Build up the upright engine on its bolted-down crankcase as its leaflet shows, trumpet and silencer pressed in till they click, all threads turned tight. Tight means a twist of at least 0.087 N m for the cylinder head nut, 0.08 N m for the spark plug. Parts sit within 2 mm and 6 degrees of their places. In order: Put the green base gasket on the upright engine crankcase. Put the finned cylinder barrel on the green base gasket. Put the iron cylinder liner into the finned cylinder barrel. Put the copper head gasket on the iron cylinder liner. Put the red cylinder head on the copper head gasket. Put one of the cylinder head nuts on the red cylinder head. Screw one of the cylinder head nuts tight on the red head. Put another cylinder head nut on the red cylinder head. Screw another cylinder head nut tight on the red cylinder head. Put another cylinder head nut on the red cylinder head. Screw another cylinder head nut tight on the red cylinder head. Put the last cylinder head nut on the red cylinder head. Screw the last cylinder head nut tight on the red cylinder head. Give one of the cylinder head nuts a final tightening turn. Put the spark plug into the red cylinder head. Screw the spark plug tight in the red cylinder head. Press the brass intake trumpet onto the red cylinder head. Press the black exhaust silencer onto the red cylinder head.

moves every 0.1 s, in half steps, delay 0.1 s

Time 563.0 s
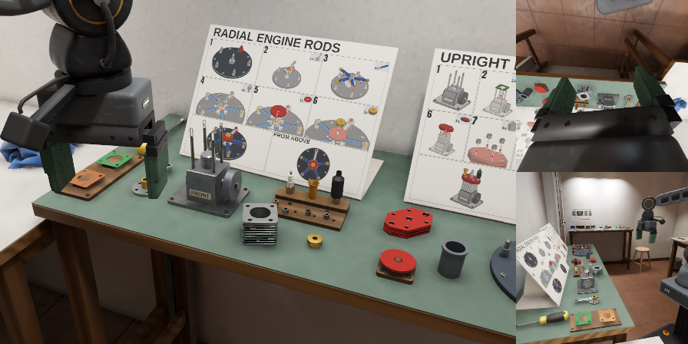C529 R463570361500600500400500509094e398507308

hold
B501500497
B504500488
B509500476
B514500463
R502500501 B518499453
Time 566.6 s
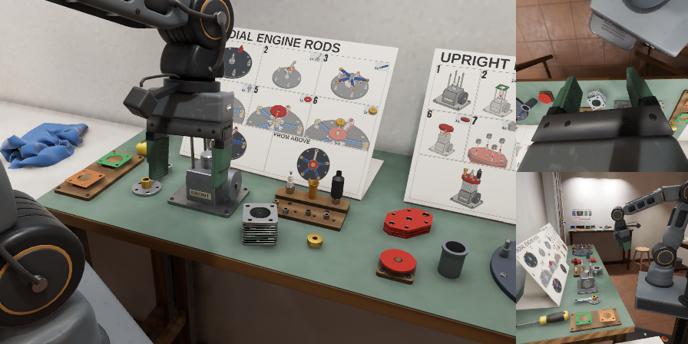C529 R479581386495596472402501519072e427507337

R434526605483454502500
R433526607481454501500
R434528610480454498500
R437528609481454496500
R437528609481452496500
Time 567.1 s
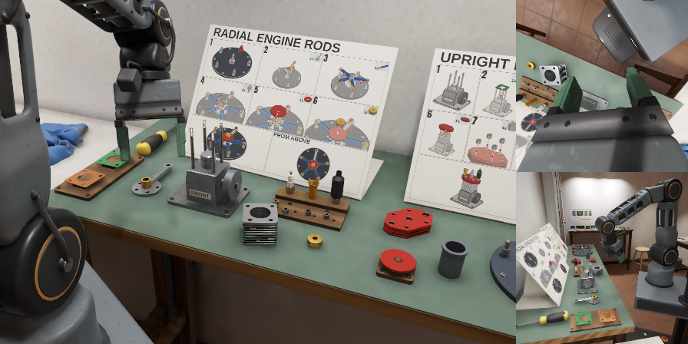C529 R460589417514588454404501472072e441506364

R436528611482452495500
R436528611484452491500
R436528611485454489500
R438526612485454489500
R437528614484452487500
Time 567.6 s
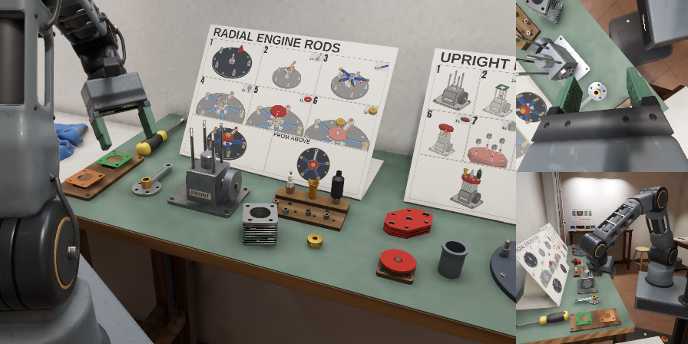C529 R444595443539579452422500437072e435515388

R437528614487452486500
R437526614488454484500
R441528609491456483500
R453538588494462485500
R467546564496472491500
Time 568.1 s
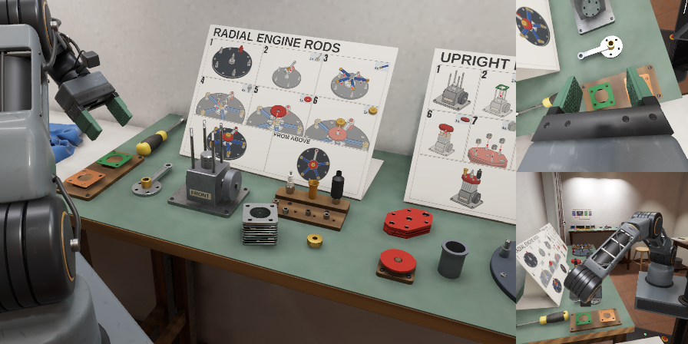C529 R428602472566567466455500411072e420538411

R483546534498486495500
R497542514
R501526503
R502510501
hold
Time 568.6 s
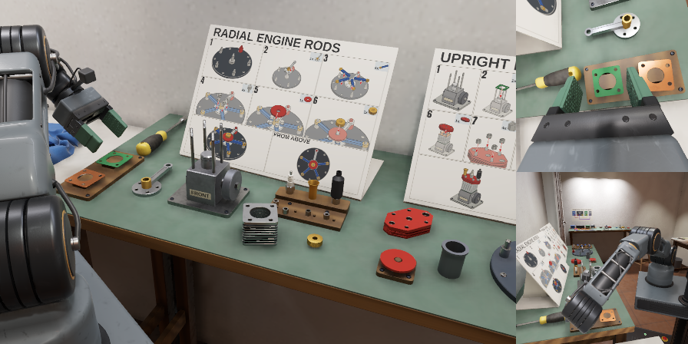C529 R424612479571564472463500407072e415551417

hold
hold
R501518494500498500500
R502536488499496502500
R503540490
R501532498500498500500
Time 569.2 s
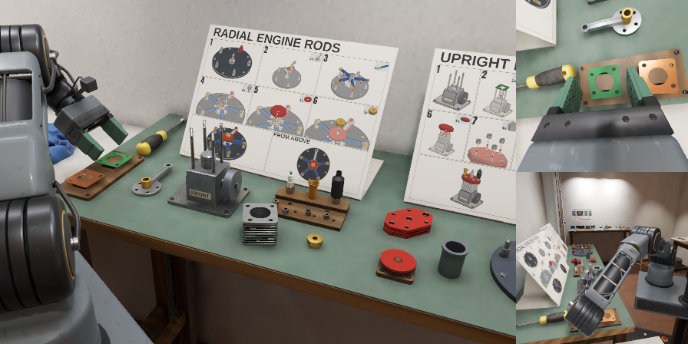C529 R425618477571564473465500406072e415551417

R500520500
hold
hold
R500500500500500500497
hold
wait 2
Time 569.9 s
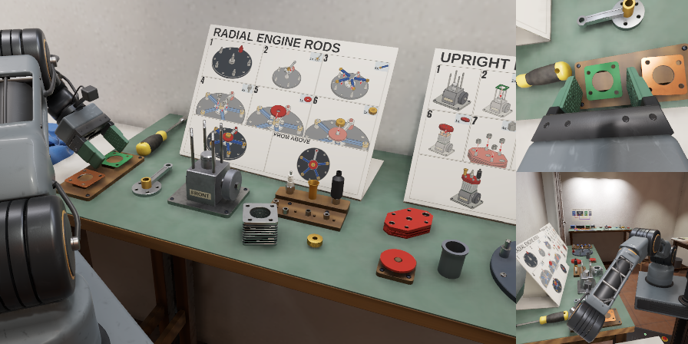C529 R425620477572564473465500406072e414553417

hold
R500500500500500500497
hold
R500500500500500500497
hold
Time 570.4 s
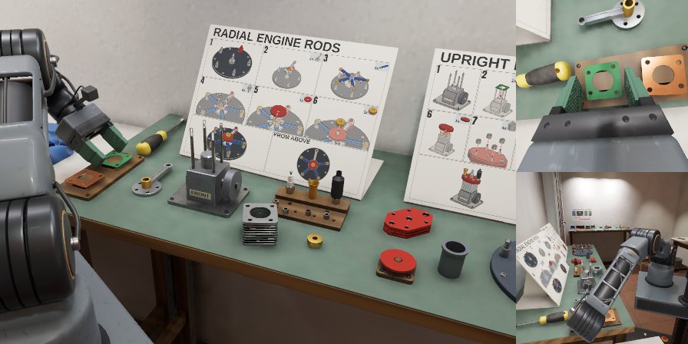C529 R425620477572564473465500406063e414553417

R501500498500500500497
hold
R502500501500500500497
hold
R500500500500500500497
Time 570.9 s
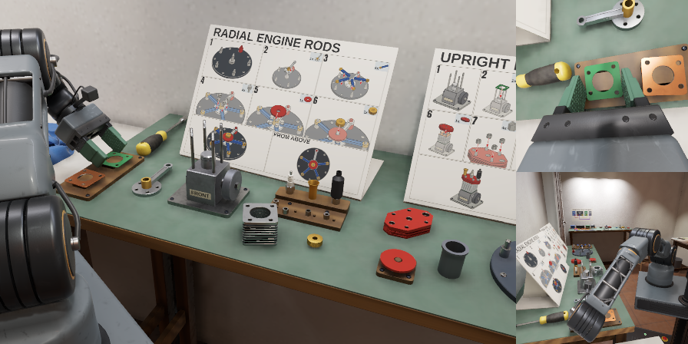C529 R425620477572564473465500406058e414553417

hold
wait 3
R500482500
R504462497
R521436487
R544420474
